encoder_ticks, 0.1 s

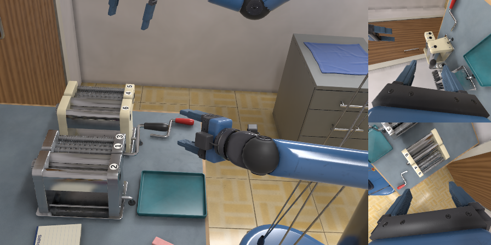R joints 3 40 82 8 -109 105, 676 -220 345, 21 12 -97, 95 -27 17, 94. L joints -2 -20 109 64 -41 2, 472 72 218, 73 -61 -31, -3 42 -91, 65. Torso joints 820. Camera 426 798 828, 5 -77 -63, -99 -12 6
2086,2498,2978,2143,805,3248,94,2026,1824,3283,2771,1582,2074,65,820

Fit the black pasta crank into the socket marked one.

2085,2498,2978,2142,805,3248,94,2030,1812,3306,2765,1574,2083,65,820
